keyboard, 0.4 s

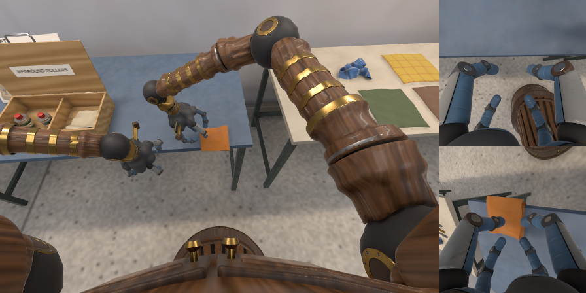R -91 720 510, 47 88 3, -67 33 67, 54, tips 0 -37 179, 36 0 179, 0 37 179, -37 0 179. L -302 733 374, -2 94 34, 66 -24 71, 90, tips 0 55 179, 55 0 179, 0 -55 179, -55 0 179. Base. Camera 791, 0 86 51, 100 0 0

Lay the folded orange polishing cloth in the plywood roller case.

R> a3 r14 L> x1
